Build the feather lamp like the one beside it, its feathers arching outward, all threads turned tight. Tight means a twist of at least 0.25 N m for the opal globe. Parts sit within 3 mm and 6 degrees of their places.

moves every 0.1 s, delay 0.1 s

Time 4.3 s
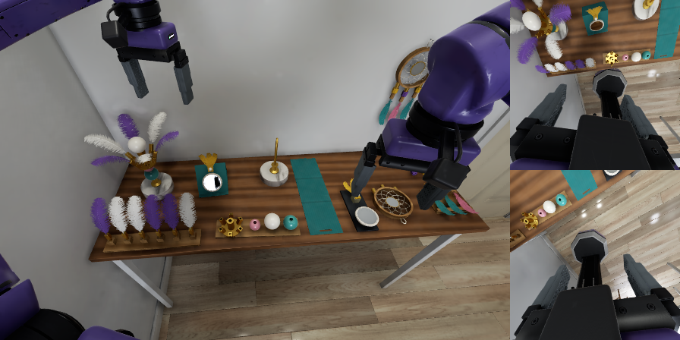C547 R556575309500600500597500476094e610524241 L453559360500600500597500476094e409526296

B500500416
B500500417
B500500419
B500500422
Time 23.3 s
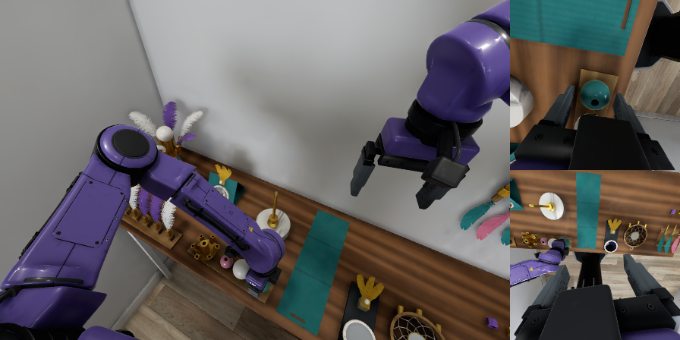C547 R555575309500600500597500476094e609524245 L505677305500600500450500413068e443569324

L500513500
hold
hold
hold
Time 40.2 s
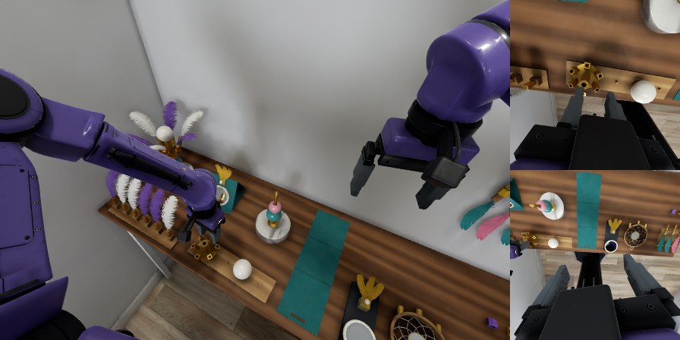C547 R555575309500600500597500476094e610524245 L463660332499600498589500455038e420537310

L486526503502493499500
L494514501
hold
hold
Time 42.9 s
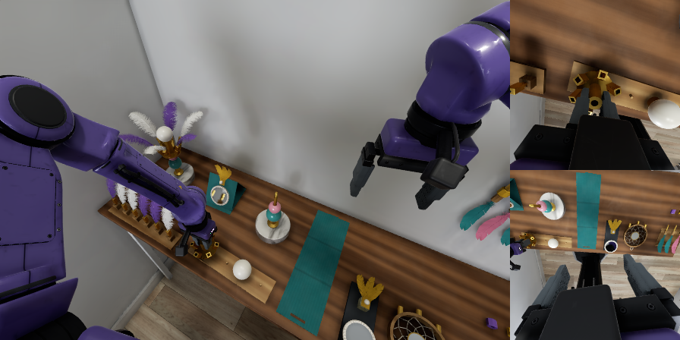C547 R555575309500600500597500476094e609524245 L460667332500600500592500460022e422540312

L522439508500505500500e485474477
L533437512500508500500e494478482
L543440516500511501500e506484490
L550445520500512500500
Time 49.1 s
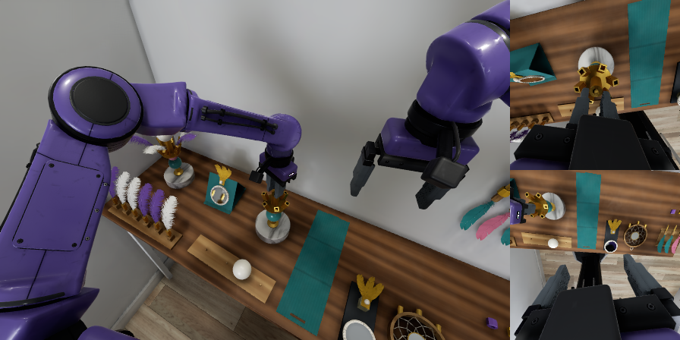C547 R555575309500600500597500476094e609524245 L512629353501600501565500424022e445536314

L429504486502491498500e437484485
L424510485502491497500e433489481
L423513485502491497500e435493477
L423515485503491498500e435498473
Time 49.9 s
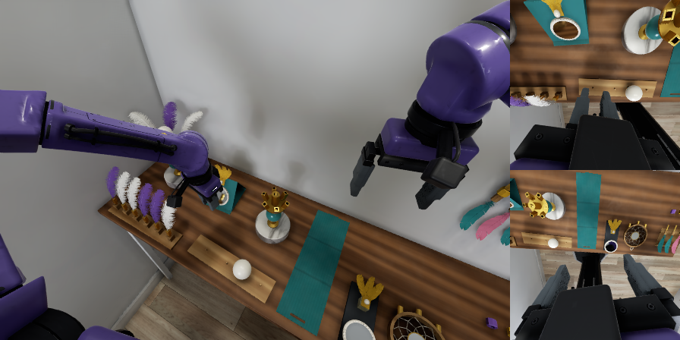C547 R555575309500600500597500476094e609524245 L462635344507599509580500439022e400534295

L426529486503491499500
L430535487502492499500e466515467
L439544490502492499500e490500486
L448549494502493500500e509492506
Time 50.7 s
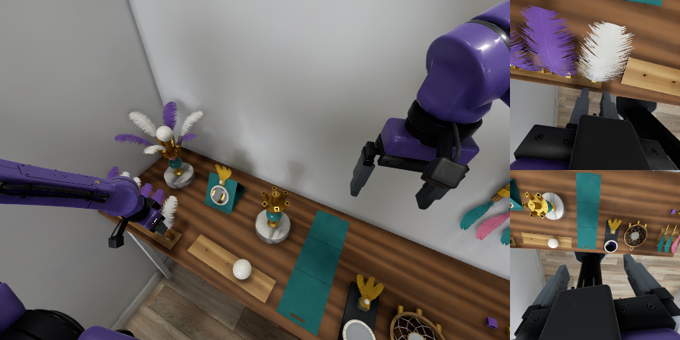C547 R555575309500600500597500476094e609524245 L426661338508599515588500453022e389541289

hold
hold
L500500500
L500502501
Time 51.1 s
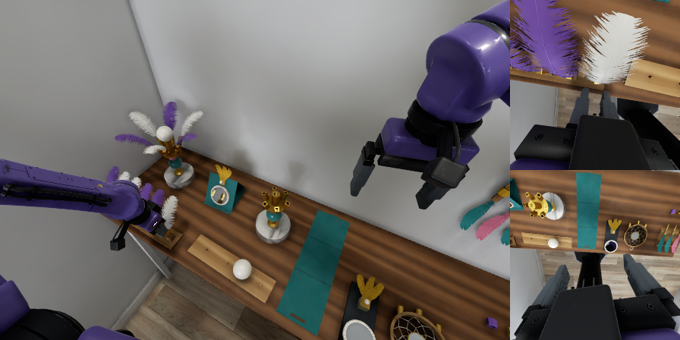C546 R555575309500600500597500476094e609524245 L425662338508599515588500453022e390541290

L501509502
L503516503500500499500
L503522503
L503524504e500519514
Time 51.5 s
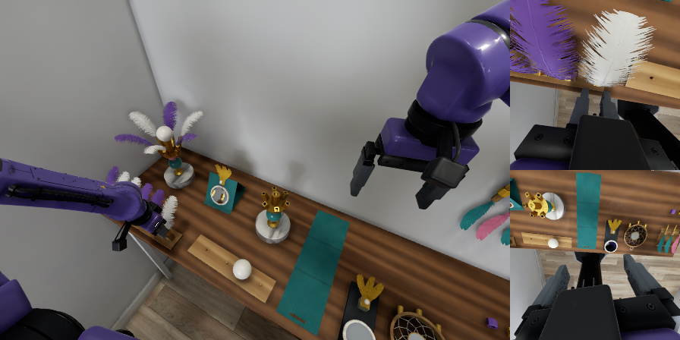C547 R555575309500600500597500476094e609524245 L426665339508599515588500453022e390544293

L503522503e501518513
L502518503e501515510
L501511502e501509506
Le500505502
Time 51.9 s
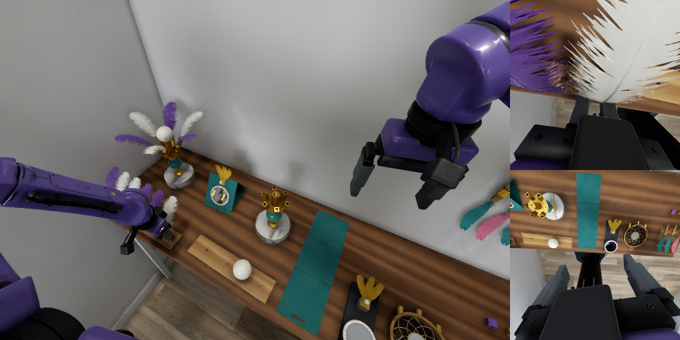C547 R555575309500600500597500476094e609524245 L427673340508599515588500453022e391550297

hold
L500500500500500500497
hold
L500500500500500500497
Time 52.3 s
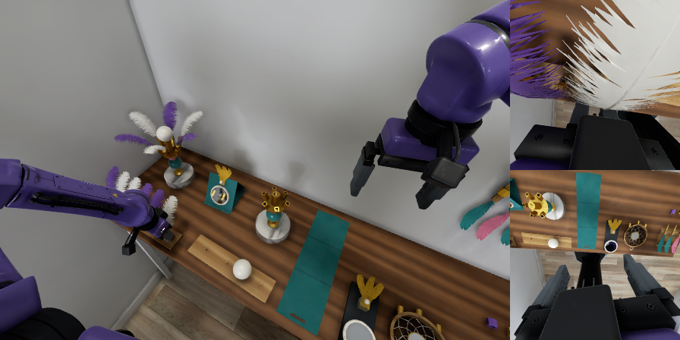C547 R555575309500600500597500476094e609524245 L427674340508599515588500453019e390550297

hold
L500500500500500500497
hold
L500500500500500500497
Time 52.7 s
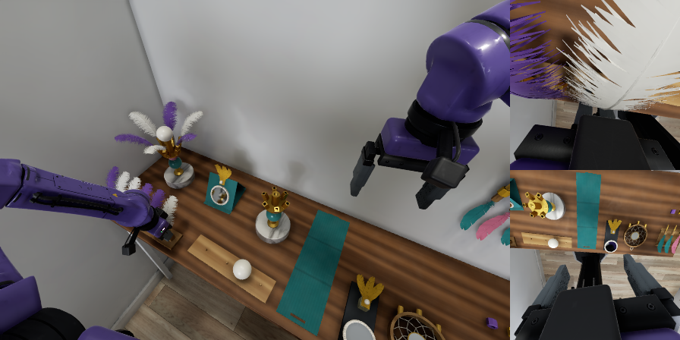C547 R555575309500600500597500476094e609524245 L427674340508599515588500453013e390550297

hold
L500500500500500500497
hold
hold
hold
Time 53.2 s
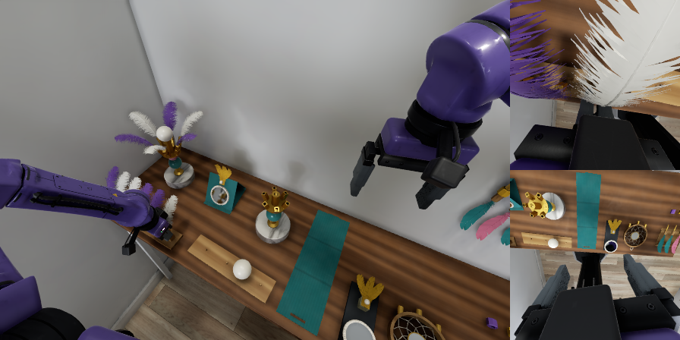C547 R555575309500600500597500476094e609524245 L427674340508599515588500453010e391550297

L499498499505500498497
L499496498508500496500
L500492498508500496500
L501487499
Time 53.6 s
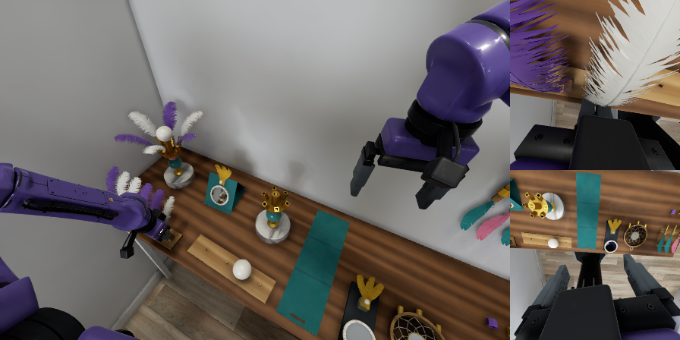C547 R555575309500600500597500476094e609524245 L426672340512597522588500453007e388550293

L504480499501503500500
L511473500499508501500
L526469499497522502500e515475501
L542467498495535504500e509487502
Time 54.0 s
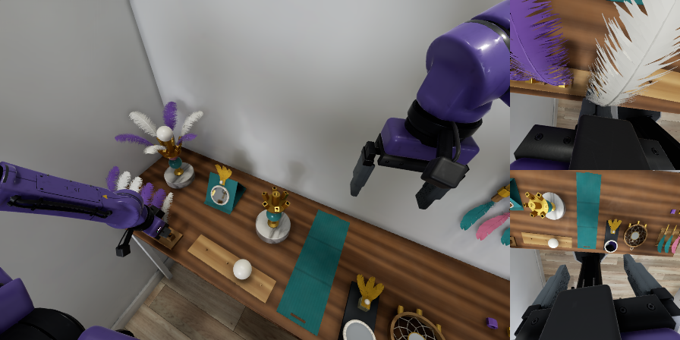C547 R555575309500600500597500476094e609524245 L430664340513597521583501444006e391542292

L556466496494549506500e508497507
L564466495494556507500e514501516
L568467496495561508500e526499525
L570468498497562509500e537496531
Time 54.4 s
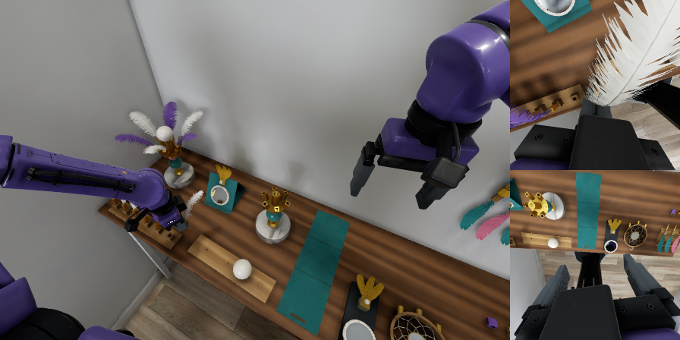C547 R555575309500600500597500476094e610524245 L451652339513599505534501406006e397540297

L571469500499563510500e546494533
L571470500501562509500e551493530
L571471501503562509500e554494527
L571471502504562508500e555496522
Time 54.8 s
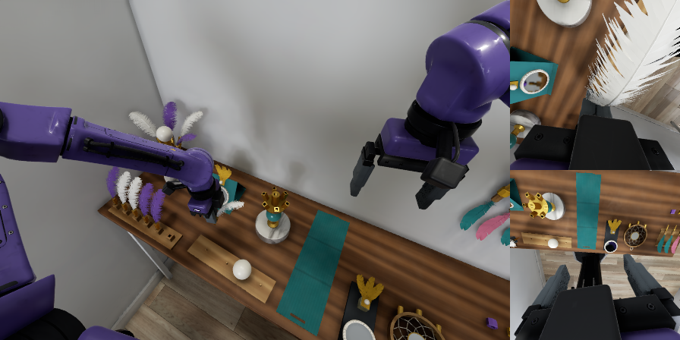C547 R555575309500600500597500476094e609524245 L475642339501600499460500409006e413538308

L572472504506562507500e554499519
L573474505507561506500e551502515
L570478506508556504500
L565482507508550502500
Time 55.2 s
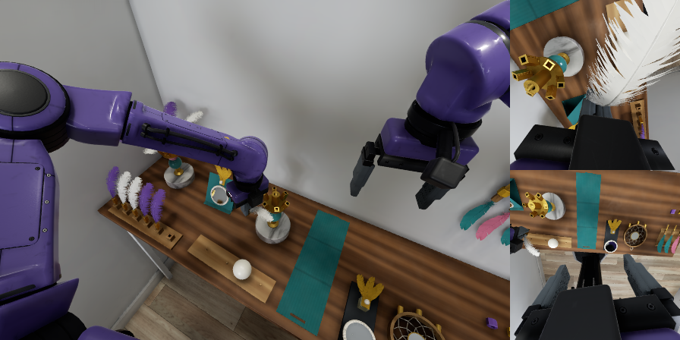C547 R555575309500600500597500476094e609524245 L501632341495600509408499460006e432538314

L552490507506537500500
L537497507504525500500
L520501505503513499500
hold
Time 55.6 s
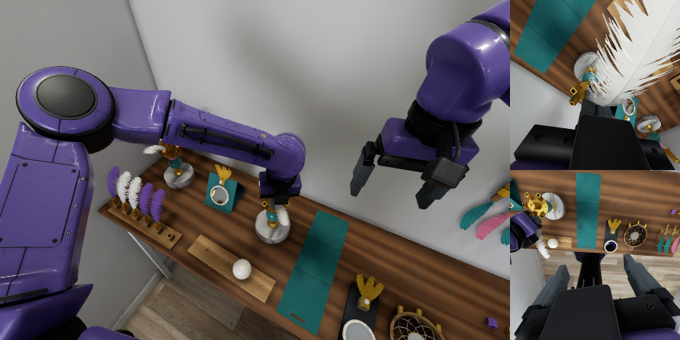C547 R555575309500600500597500476094e609524245 L516630343499599515400499496006e442541316

hold
hold
hold
hold
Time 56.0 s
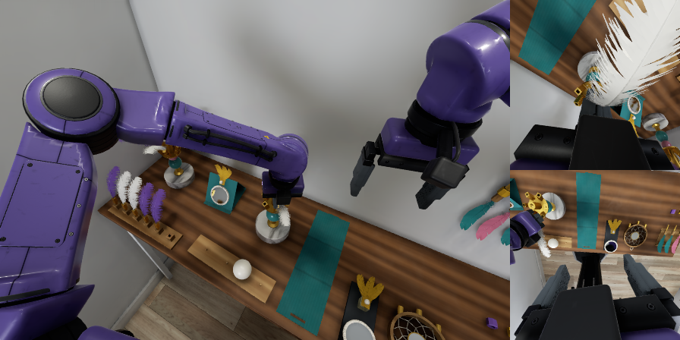C547 R555575309500600500597500476094e609524245 L516630343500599516400500497006e442541316

hold
L499500501
L499500501
hold
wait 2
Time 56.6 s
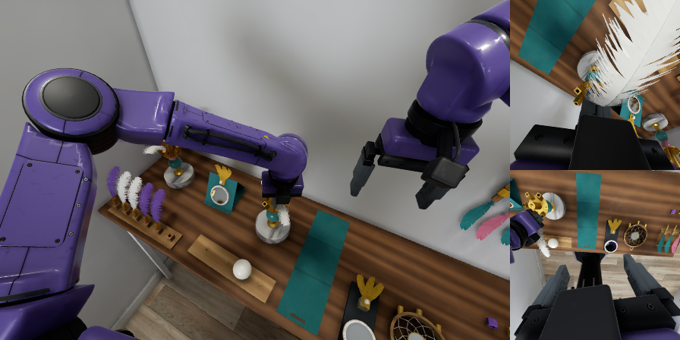C547 R555575309500600500597500476094e609524245 L516630343500599516400500497006e442541316

L500501500
L500502501499499500500
L500504501
L500505502
L500506502
L500506503
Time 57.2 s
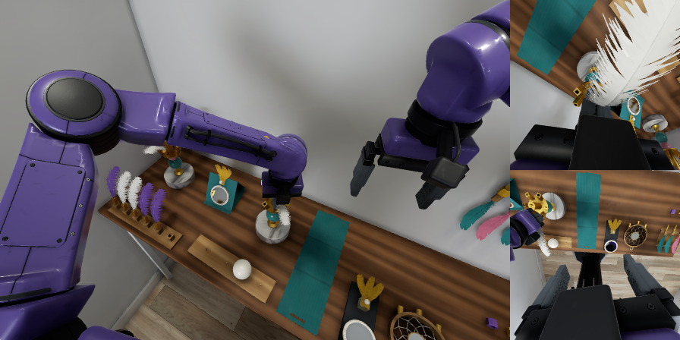C547 R555575309500600500597500476094e609524245 L516632344499599515400500496006e443542317

L500506503
L500506503
L500507503
L500507503
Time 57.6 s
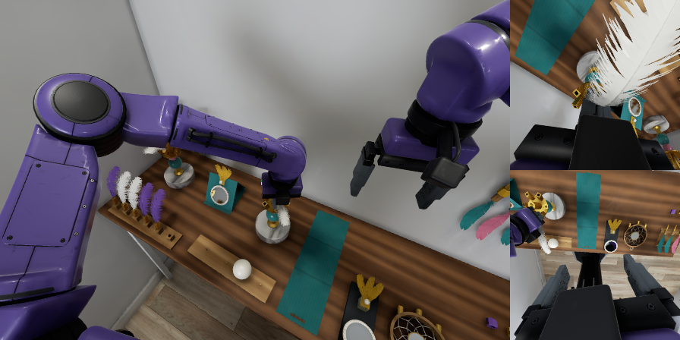C547 R555575309500600500597500476094e609524245 L516634345499599515400500496006e443543317

L499507503
L499506503
L499506503e500506503
L500505502e500506503
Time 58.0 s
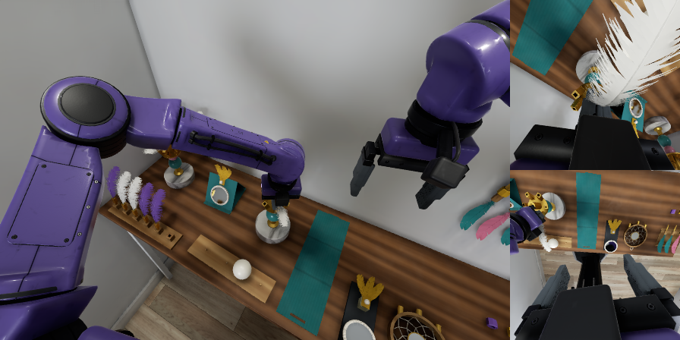C547 R555575309500600500597500476094e609524245 L516636346499599515400500496006e444545318

hold
hold
hold
L500500500501500500514
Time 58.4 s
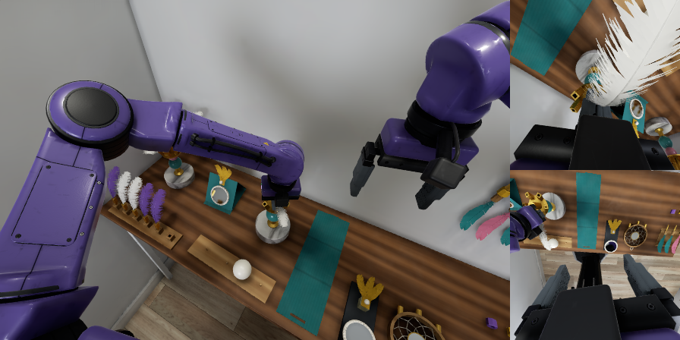C547 R555575309500600500597500476094e609524245 L516638346500599515400500496006e443546319

hold
hold
L500500500
L500499500
L500490498
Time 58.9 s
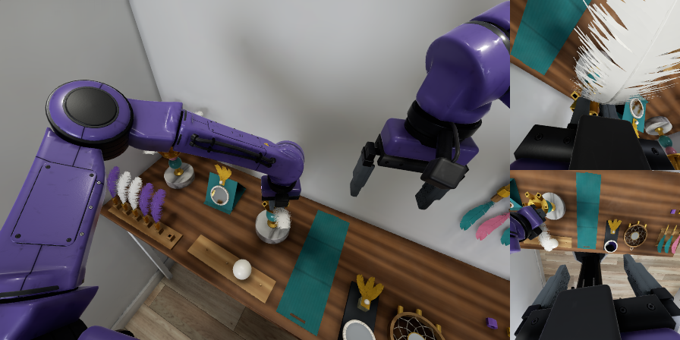C547 R555575309500600500597500476094e609524245 L516638346499599516400500496020e444546318

L500478496500500500503
L498466495
L494462494499498500500
L480471495498489500500e481483490
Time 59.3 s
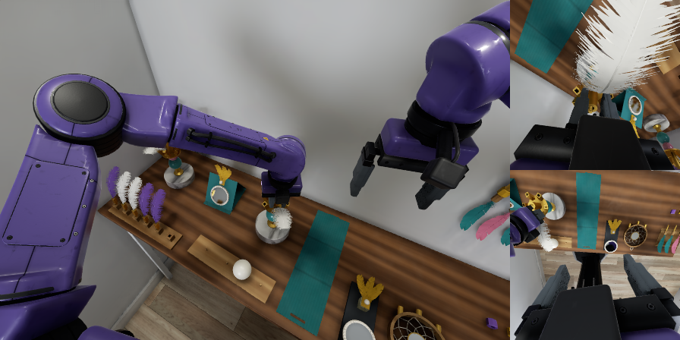C547 R555575309500600500597500476094e609524245 L516630345500599516400500496023e441540316

L462484497497477500500e472486490
L442498499495464499500e461488488
L428506500494454498500e453490485
L420511499494447497500e447493481
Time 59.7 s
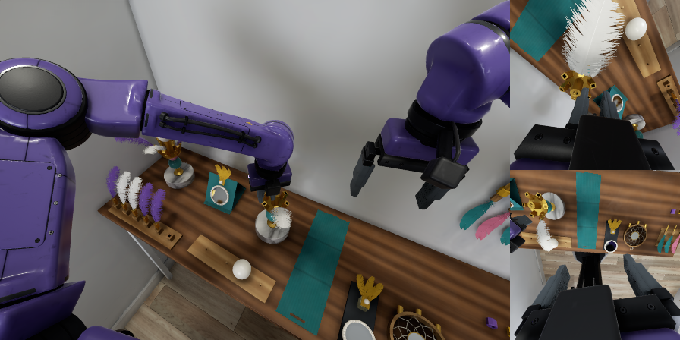C547 R555575309500600500597500476094e609524245 L501624344497599511406501467023e428535312

L418513498494443497500e444497478
L418515497495442496500
L419517498495441494500
L420519498497441494500
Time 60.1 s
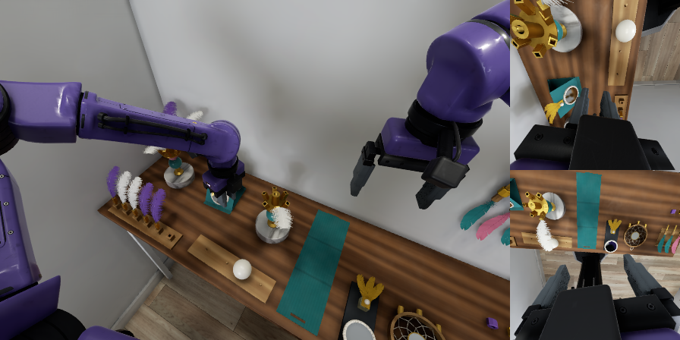C547 R555575309500600500597500476094e609524245 L473628343497600503447501415023e408535302

L420521499498440493500e444514463
L421524499499440493500e447518460
L422527499500440493500e452520458
L424532500502440494500e465513461
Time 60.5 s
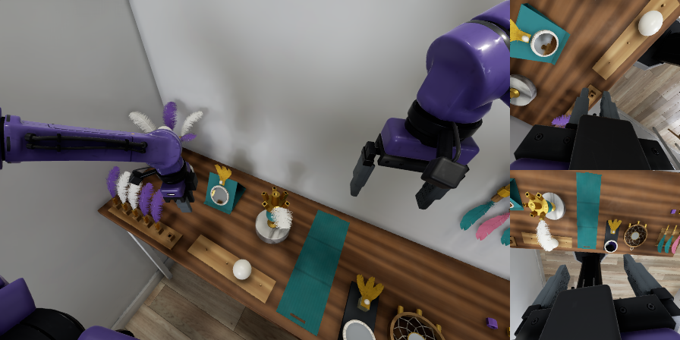C547 R555575309500600500597500476094e609524245 L446636343506600501517500401023e389541288

L428536501503442495500e488494474
L435543502503447496500e510480495
L443547504504455497500e520482514
L461545505503468499500e517496523
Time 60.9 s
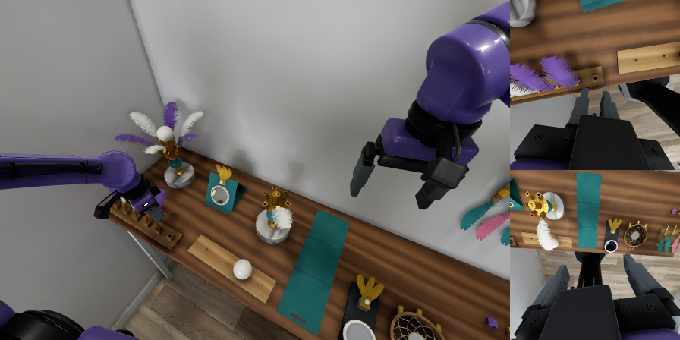C546 R555575309500600500597500476094e610524245 L422649343510599510575499434023e388538284

L478538505502482500500
L491525503501492500500
hold
L499503501
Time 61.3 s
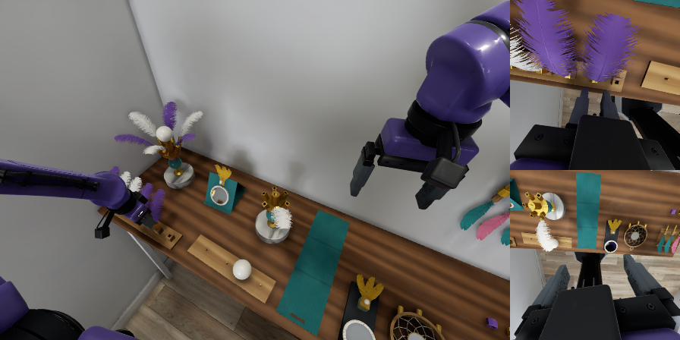C547 R555575309500600500597500476094e610524245 L414661344508599514588499453023e390540289

L500500500
hold
hold
hold
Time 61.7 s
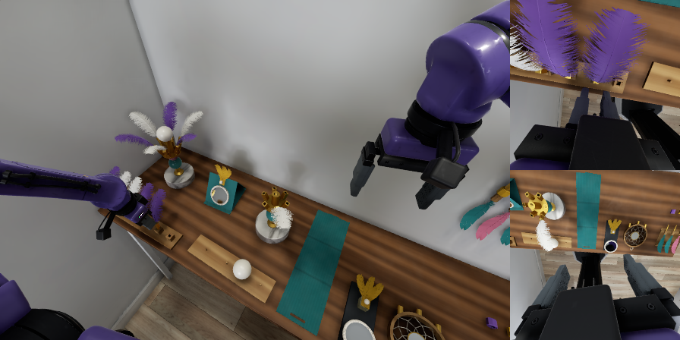C547 R555575309500600500597500476094e609524245 L414662345508599515588500453023e390540290

L501508501
L502515503500501501500
L502523504
L502525504
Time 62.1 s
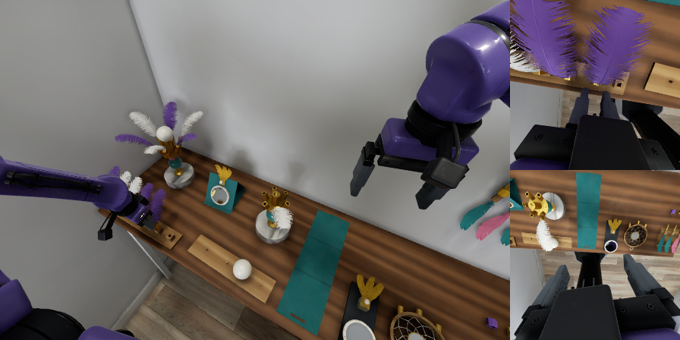C546 R555575309500600500597500476094e609524245 L414665346508599514588500452023e392543294

L502524504e502517514
L501519503
L501512502
hold
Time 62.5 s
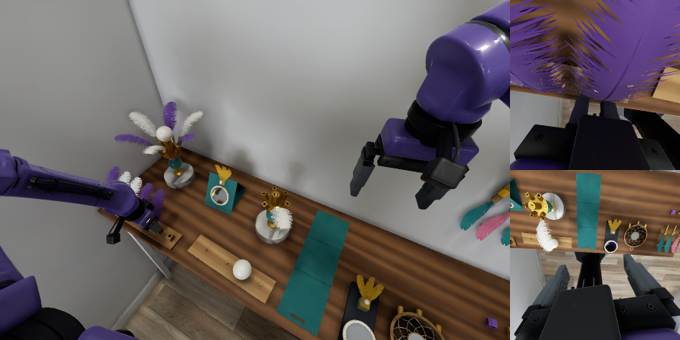C547 R555575309500600500597500476094e609524245 L415673346507599514588500452023e392548298

hold
L500499499500500500497
hold
L500500499500500500497
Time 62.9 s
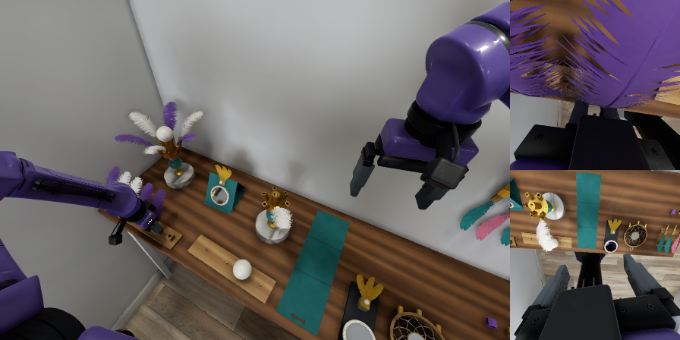C547 R555575309500600500597500476094e609524245 L415674347507599514588500452020e392548298

L500500500
L500500500500500500497
hold
L500500500500500500497
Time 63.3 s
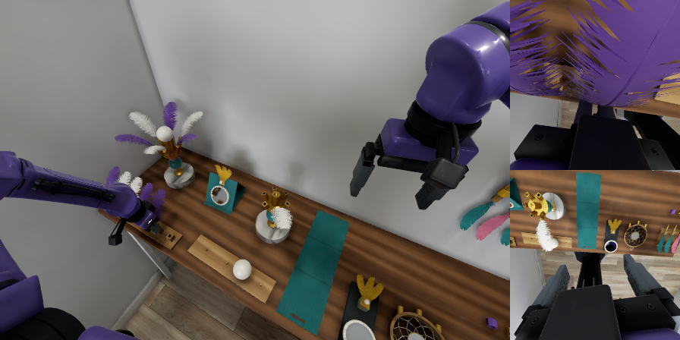C547 R555575309500600500597500476094e609524245 L415674347507599514588500452014e392548298

hold
L500500500500500500497
hold
hold
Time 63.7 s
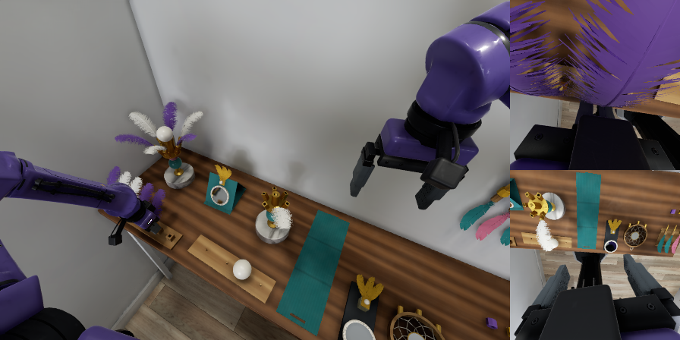C547 R555575309500600500597500476094e609524245 L415674347508599514588500452011e392548298

hold
L500500500500500500497
hold
hold
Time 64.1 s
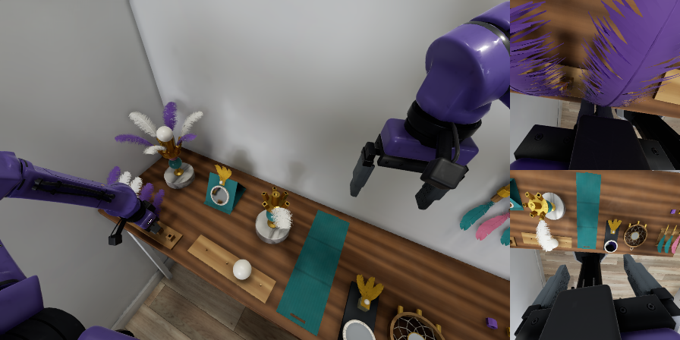C547 R555575309500600500597500476094e609524245 L415674347508599514588500452007e392549298

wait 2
L500499499505500498500
L499497498509500496500
L500493498508500495497
L501487498
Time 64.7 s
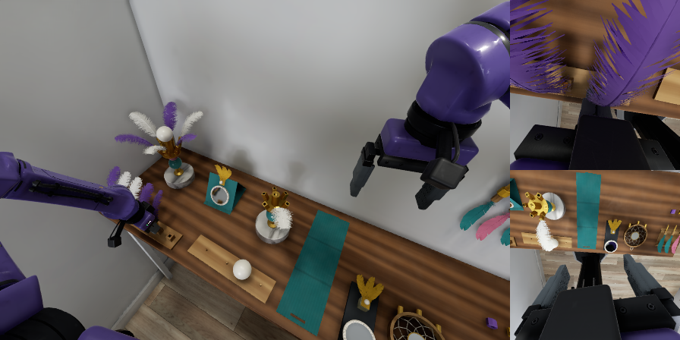C547 R555575309500600500597500476094e609524245 L415673346510597520588501452007e392546297

L504480499501501499500
L509473500500503500506
L525466500498510502500
L543462499496516503500e505484492
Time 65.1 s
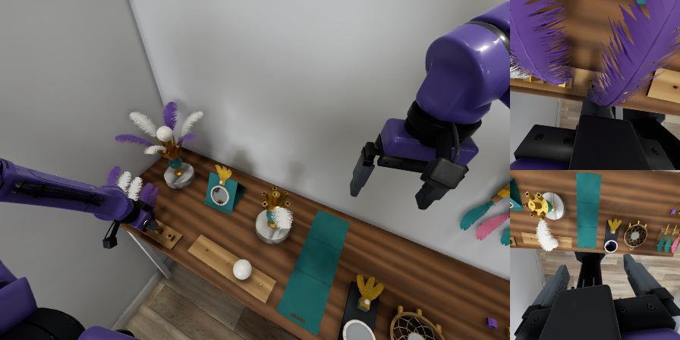C547 R555575309500600500597500476094e610524245 L417666346512597522587500450005e392541292

L558460499495522504500
L565461499495524504500
L568463499495526504500
L570465499495527505500
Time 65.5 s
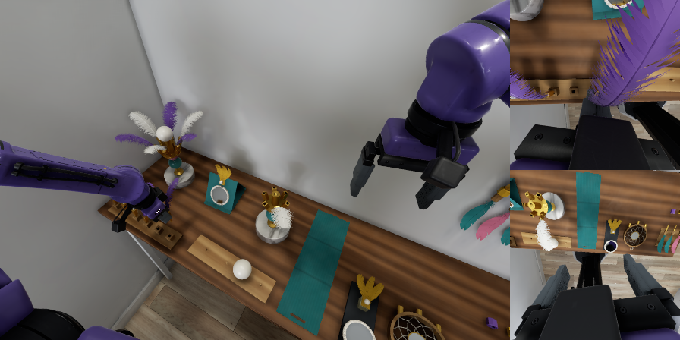C547 R555575309500600500597500476094e609524245 L436652346512598514571501430006e398535294

L570467499495528505500e532491521
L571468499495528506500e536492522
L571469499496527506500e540493522
L572470499497527506500
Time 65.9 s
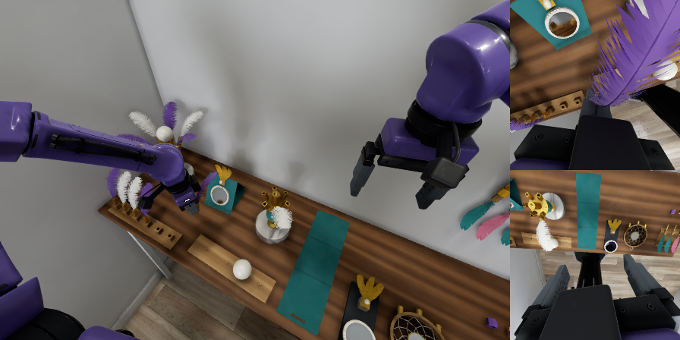C547 R555575309500600500597500476094e609524245 L460640346507600504544501410006e410531301

L572471500498528506500
L572472500498529507500
L573474501499529507500
L573476501499529507500e559505514
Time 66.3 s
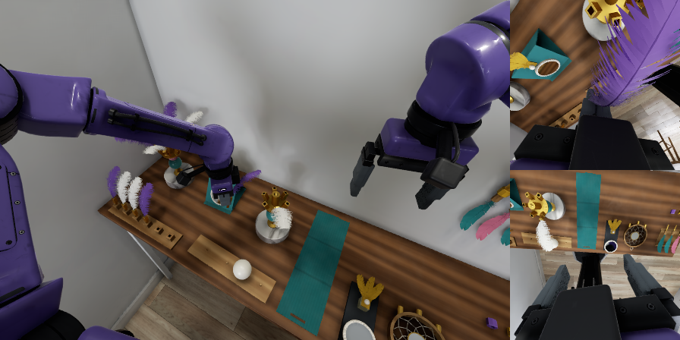C547 R555575309500600500597500476094e609524245 L485630346499600500511500401006e430529307

L574480501500530507500e560510512
L573485502501530507500e562515509
L570495503502529507500e563519506
L562506505503527506500e558524504
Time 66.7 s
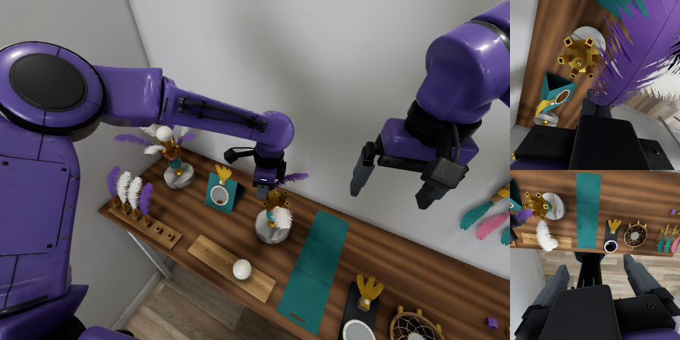C547 R555575309500600500597500476094e609524245 L511623347490599502475499403006e452534311

L543517505503520504500e542524504
L523524505502512502500
L507519504
hold
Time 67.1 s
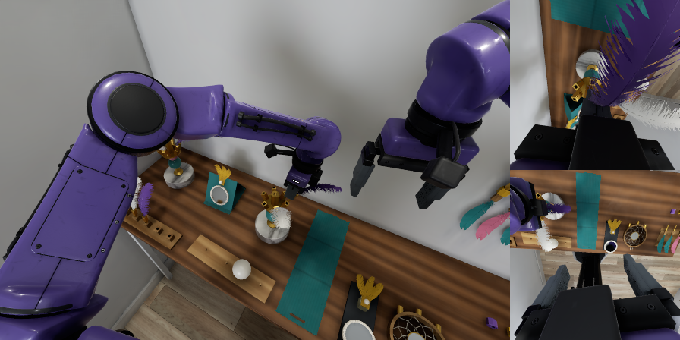C547 R555575309500600500597500476094e609524245 L525629348485599506454499411006e463541313

hold
hold
L500500500
hold
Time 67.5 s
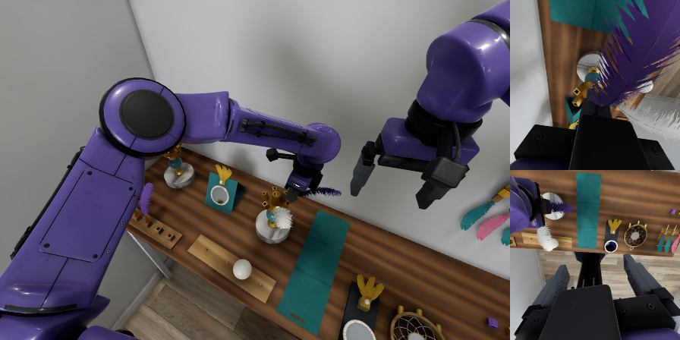C547 R555575309500600500597500476094e609524245 L526630349486599507453500412006e464542313

L499502501500501500500
L498503502
L497504502
L497505501
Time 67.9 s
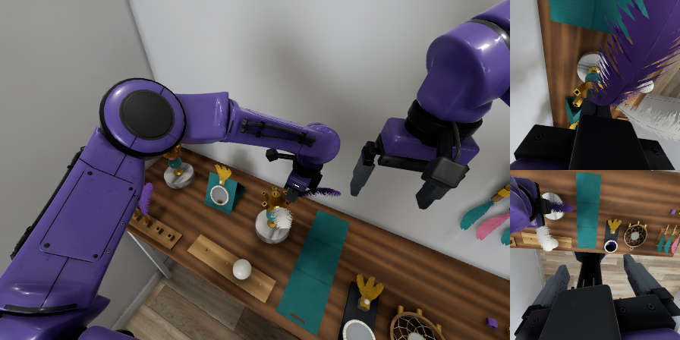C547 R555575309500600500597500476094e609524245 L525631349486599507453500412006e464542313

L497506501
L497506501
L497506502
L497506501
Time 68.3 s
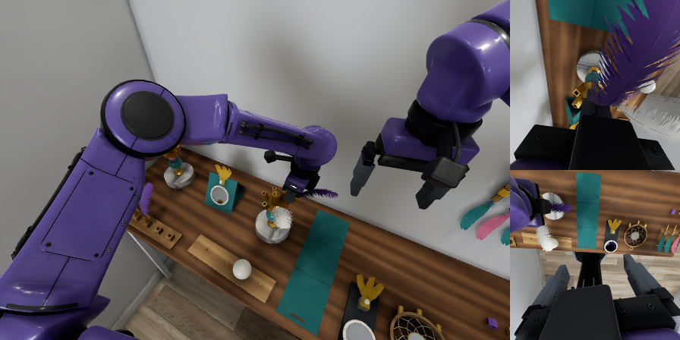C547 R555575309500600500597500476094e609524245 L524633349486599507453500412006e463543314

L497506501
L498506501
L498507502
L498507502
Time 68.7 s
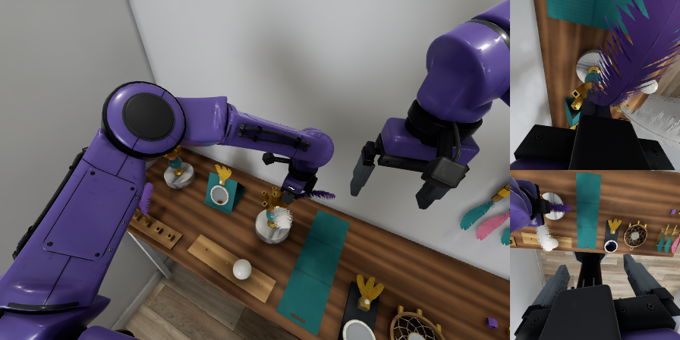C547 R555575309500600500597500476094e609524245 L524635350486599507453500412006e463544314

L497506501
L498504501
hold
hold
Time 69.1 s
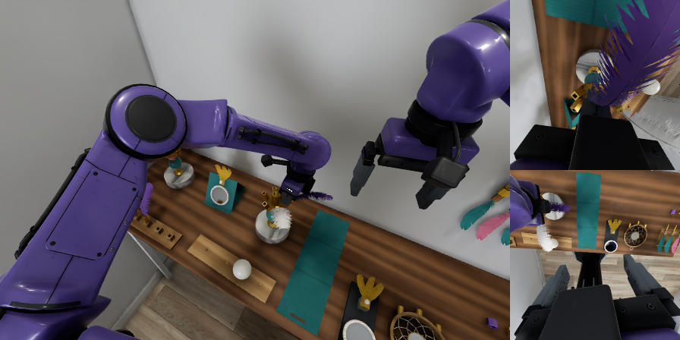C547 R555575309500600500597500476094e609524245 L523637350486599507453499412006e463544315

hold
hold
L499500500501500500515
hold
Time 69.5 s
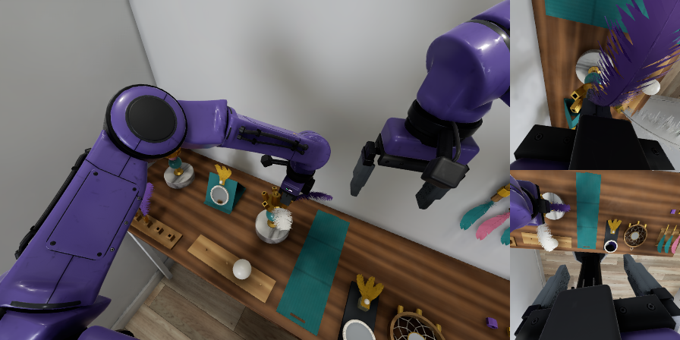C547 R555575309500600500597500476094e609524245 L523637350486599507453499412006e463544315

hold
hold
L501495499
L503484498
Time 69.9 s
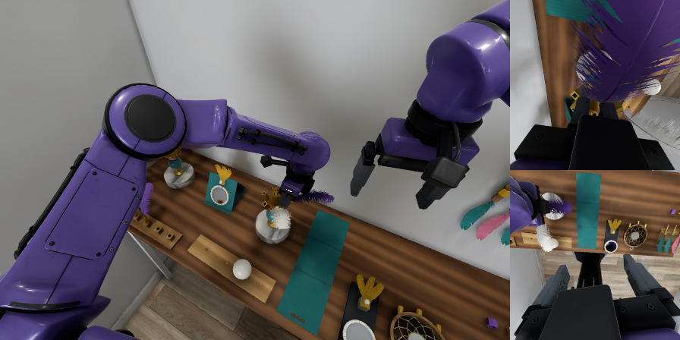C547 R555575309500600500597500476094e609524245 L523637350486599508453500412021e463544314

L504472498
L503463497
L492465497499496499500e485483495
L472477498499489498500e470482498
